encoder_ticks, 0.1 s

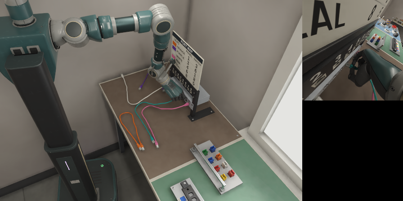R joints -45 96 -34 97 -132 51 18, 101 -629 891, 15 -26 -95, -84 -54 2, 2, tips 17 35 106, 20 59 108, 6 46 62, -11 44 56, -22 42 51. Torso joints 880. Base. Camera -835 -306 1908, 67 -12 -73, -18 -98 0
1534,3145,1666,3150,543,2626,2257,2,17,35,106,20,59,108,6,46,62,-11,44,56,-22,42,51,880,0,0,2048

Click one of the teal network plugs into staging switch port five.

1547,3122,1686,3142,560,2669,2274,0,20,46,100,21,47,100,6,46,61,-10,43,55,-22,42,50,880,0,0,2048
